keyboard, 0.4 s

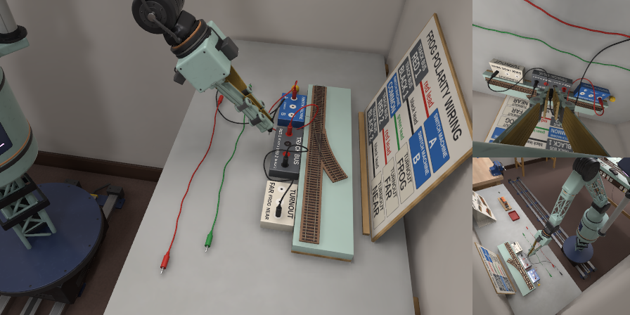R 64 625 711, 62 78 -9, 7 6 100, 10. Base. Camera 1595, 0 73 69, 100 0 0

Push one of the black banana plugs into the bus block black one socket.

> d36 f24 w7 i2 e5 l4 x10
